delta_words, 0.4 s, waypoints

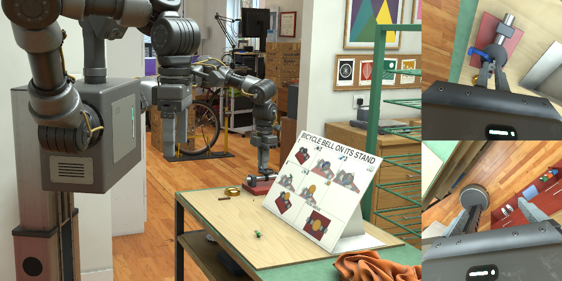R -67 224 985, 0 100 0, -14 0 -99, 110. L 207 504 1869, 0 100 0, 53 0 -85, 15. Base. Camera 1477, 0 22 98, 100 -2 0

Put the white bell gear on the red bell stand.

R right 0 L left 1 down 11 close 6 B500500500
